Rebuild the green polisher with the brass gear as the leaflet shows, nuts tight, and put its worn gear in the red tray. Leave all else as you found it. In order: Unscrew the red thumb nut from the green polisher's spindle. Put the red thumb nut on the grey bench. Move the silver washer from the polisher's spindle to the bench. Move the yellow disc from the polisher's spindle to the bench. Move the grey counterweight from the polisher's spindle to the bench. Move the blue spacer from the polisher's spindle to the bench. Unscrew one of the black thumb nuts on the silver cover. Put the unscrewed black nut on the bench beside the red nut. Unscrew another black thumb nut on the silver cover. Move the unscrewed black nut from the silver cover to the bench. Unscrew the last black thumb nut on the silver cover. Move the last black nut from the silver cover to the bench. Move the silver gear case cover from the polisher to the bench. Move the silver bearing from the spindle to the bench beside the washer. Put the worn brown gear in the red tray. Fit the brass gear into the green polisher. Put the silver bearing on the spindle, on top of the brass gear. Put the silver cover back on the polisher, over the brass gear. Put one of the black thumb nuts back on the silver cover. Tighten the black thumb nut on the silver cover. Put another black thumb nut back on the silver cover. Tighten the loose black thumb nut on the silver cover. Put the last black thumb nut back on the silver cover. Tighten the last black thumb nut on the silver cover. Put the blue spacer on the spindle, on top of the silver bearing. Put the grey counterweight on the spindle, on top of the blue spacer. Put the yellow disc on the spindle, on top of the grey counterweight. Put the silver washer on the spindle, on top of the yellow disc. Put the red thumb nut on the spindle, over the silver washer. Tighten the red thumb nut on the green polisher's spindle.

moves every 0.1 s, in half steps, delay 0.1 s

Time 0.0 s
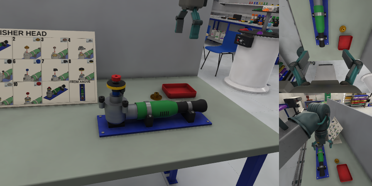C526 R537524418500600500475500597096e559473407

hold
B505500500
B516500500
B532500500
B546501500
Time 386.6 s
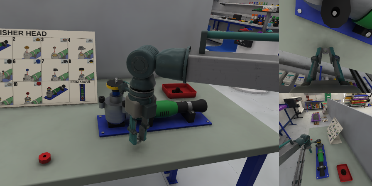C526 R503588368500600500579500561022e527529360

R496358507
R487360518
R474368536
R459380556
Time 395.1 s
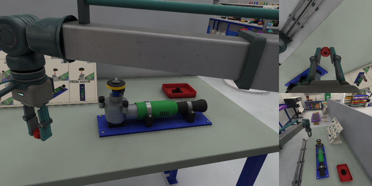C526 R443572350500600500409500541027e467518346

R538366539501464499500
R554382559500448500500
R571406576500432500500
R585432593500420500500
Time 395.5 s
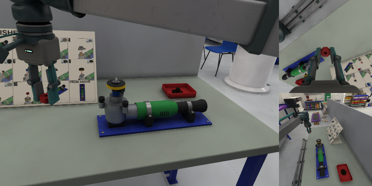C526 R450549358500600500401500517027e475495353

R593458602500412500500
R599476608501406499500
R600490609501404499500
R601498611501402499500
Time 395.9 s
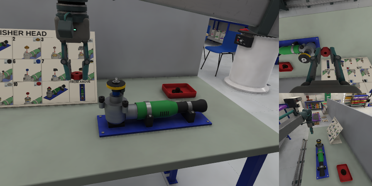C526 R463544373500600500403500474027e485491364

R599502608500406500500
R593506599500410500500
R576514582500426500500
R551526556501450499500
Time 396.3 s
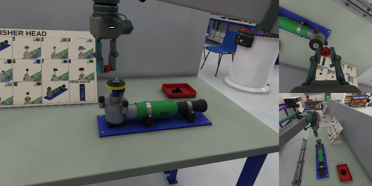C526 R479544390499600500428500430027e500491379

R526532530501472499500
R511532512
R503524503
hold
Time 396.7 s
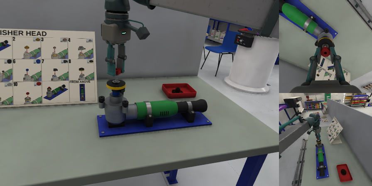C526 R484549395500600500441500419027e506494385

hold
hold
R500500500
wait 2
R500506500
R500512500
R500518500
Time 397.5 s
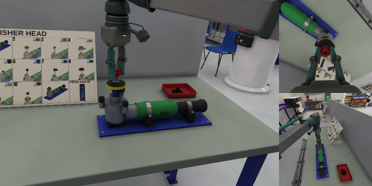C526 R484550395500600501442500419027e506497385

R500518500
hold
hold
R500504500
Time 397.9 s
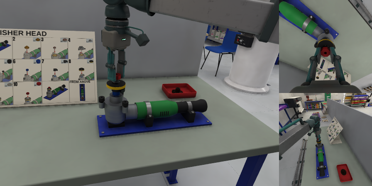C526 R484553395500600501441501419027e506498385

hold
hold
R500504500499550501500
R500504500499600501500
R500504500499640501500
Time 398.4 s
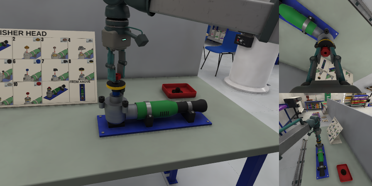C526 R484553395500600500433500426027e506498385

R500504500500656500500
R500504500500662500500
R500504500500664500500
R500504500500666500500
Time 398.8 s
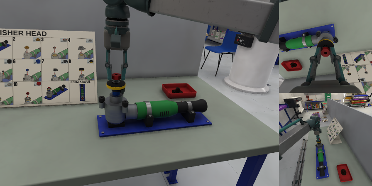C526 R484553395500600500400500500027e506498385

R500504500500666500500
R500504500500666500500
R500504500500664500500
R500504500500664500500
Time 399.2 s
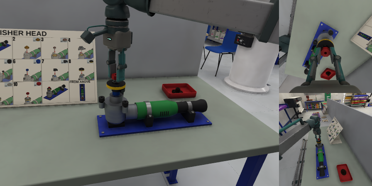C526 R484553395500600500446500584027e506498385

R500504500500664500500
R500504500500664500500
R500504500500664500500
R500504500500666500500
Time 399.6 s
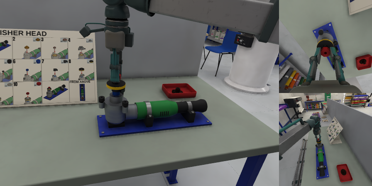C526 R484553395500600500521500598027e506498385

R500504500500666500500
R500504500501666501500
R500504500501664501500
R500504500500664500500
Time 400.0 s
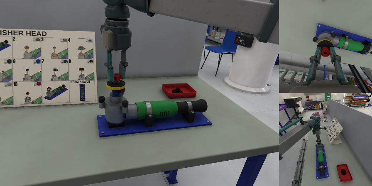C526 R484553395500600500590500544027e506499385

R500504500500664500500
R500504500500666500500
R500504500500666500500
R500504500500664500500
